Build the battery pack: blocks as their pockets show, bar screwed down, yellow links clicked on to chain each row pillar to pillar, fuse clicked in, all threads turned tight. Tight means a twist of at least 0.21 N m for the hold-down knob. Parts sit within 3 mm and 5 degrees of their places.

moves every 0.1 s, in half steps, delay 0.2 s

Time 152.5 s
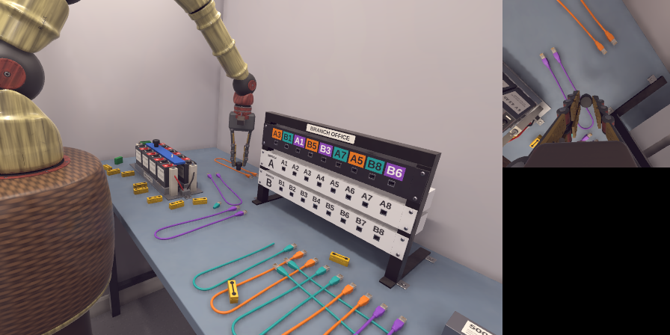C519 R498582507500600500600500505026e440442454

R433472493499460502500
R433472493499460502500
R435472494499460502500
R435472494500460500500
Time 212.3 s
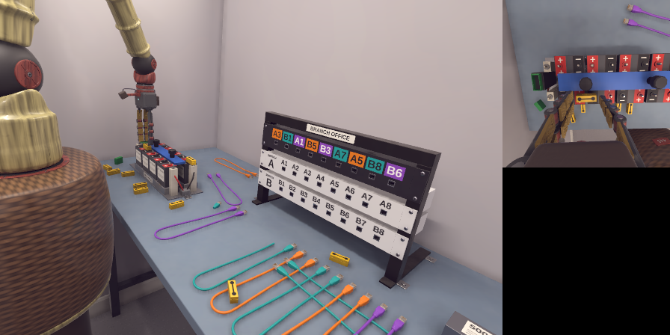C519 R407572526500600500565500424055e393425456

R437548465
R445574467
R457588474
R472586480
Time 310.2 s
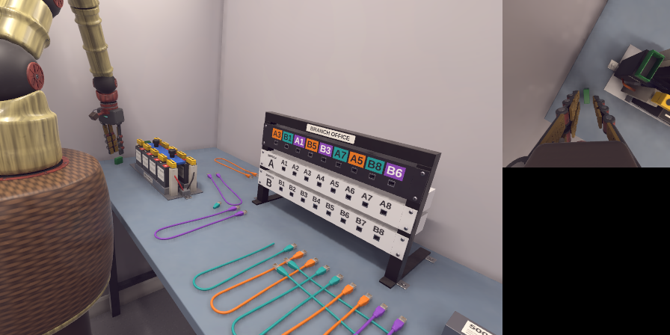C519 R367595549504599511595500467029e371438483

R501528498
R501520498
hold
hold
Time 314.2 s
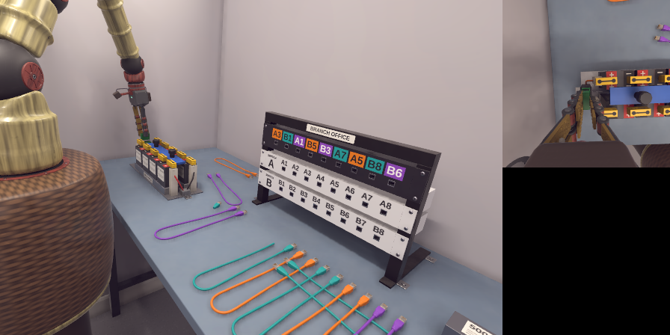C519 R395575555510599508563500422013e385430476

R499520497
R499526497
R499530497
R501532498
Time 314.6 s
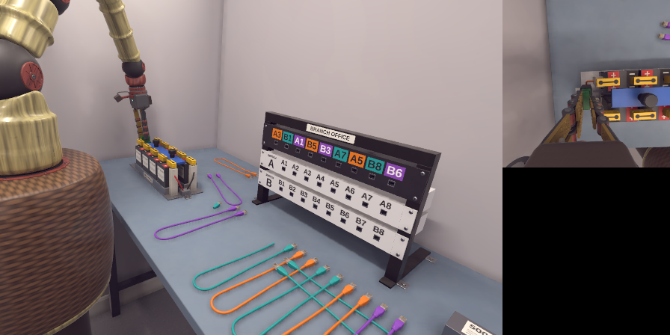C519 R395578555509599508563501422013e385432478

hold
hold
R499518497
R499510497
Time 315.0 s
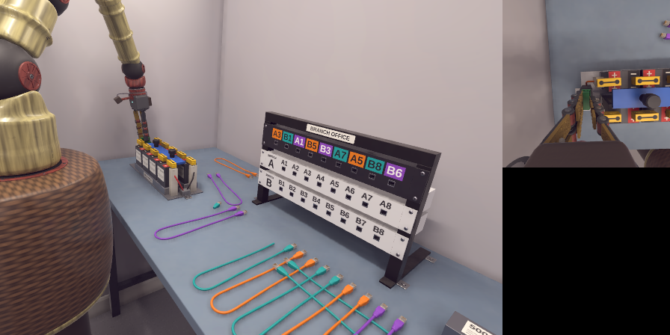C519 R395579555509599508563501422013e385434479

R499502497
R499494497
hold
R499492497
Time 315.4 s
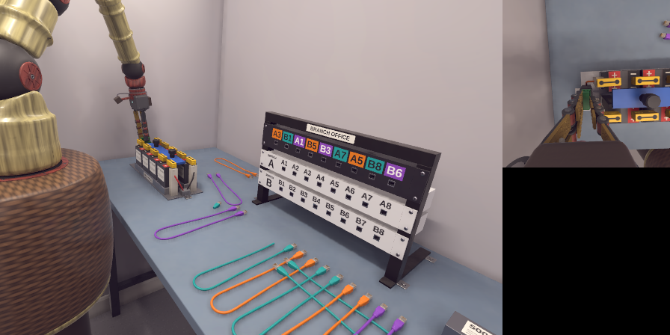C519 R395579555510599508563500422013e385433479

hold
hold
R499492497502500501511
hold
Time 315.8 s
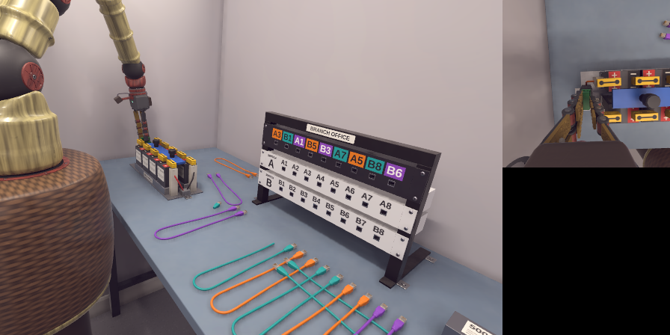C519 R395579555509599508563500422013e385433478

hold
hold
R499494497
hold
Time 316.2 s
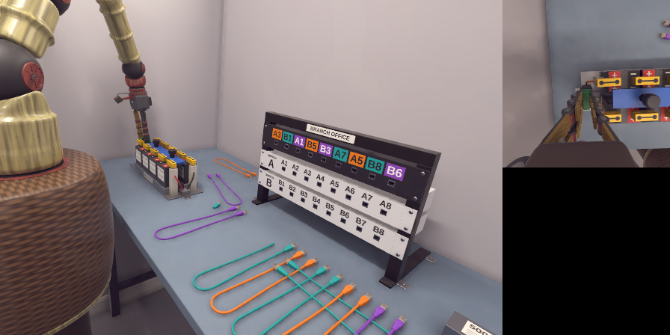C519 R395579556509599508563501422017e385432478

R502494497
R502484497
R500468496500500500540
R500452496500500500540
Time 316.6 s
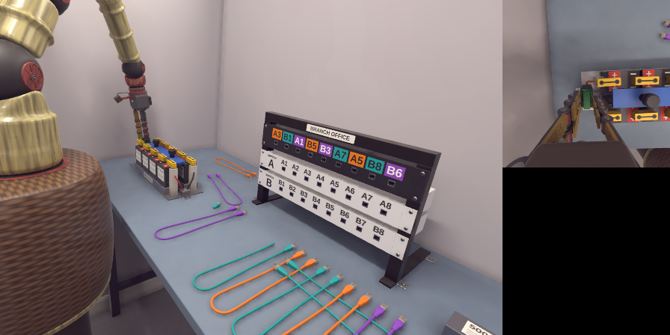C519 R395578556509599508563501422024e385432478

R499432493500500500540
R499416486500500500540
R498406471500500500540
R496408454500500500540
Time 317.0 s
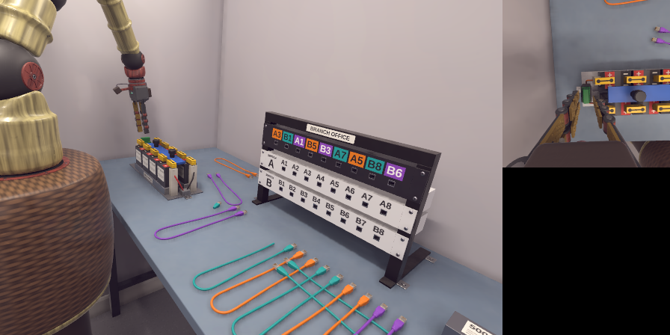C519 R395568555509599508563501422033e385428473

R497420443499500502540
R495438443497500501540
R497458452497500501540
R497474469498500499540
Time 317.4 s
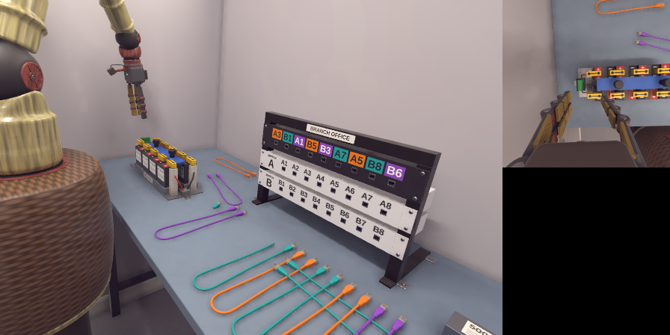C519 R394551546509599509563501423068e384417459

R499486481500500500540
R500492491500500500540
R501496494500500500534
hold
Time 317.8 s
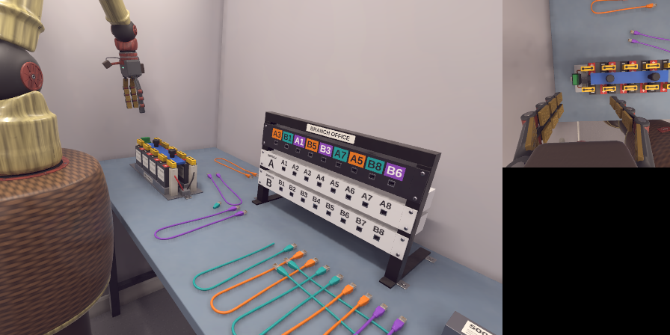C519 R393547541509599509563501423103e384413452

hold
R499496497
hold
hold
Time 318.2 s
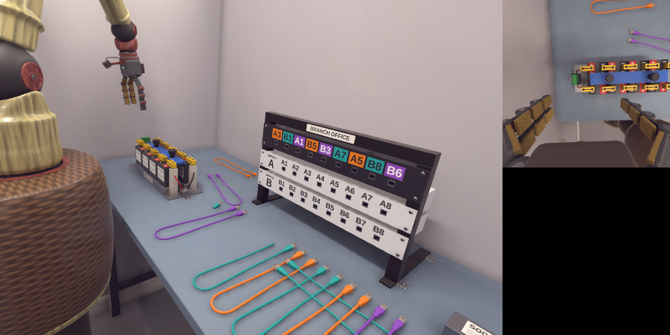C519 R394547541509599508563501423132e384413451

hold
hold
hold
hold
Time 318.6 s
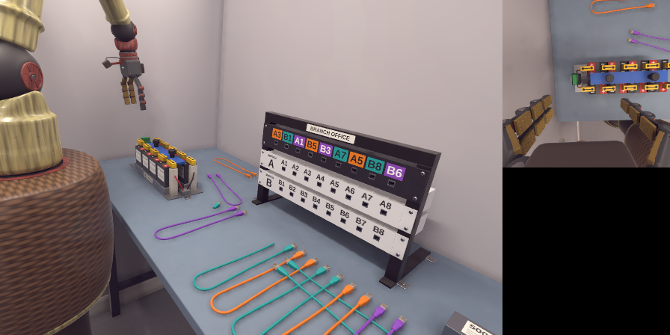C519 R393547541509599508563501423132e384413451

hold
hold
hold
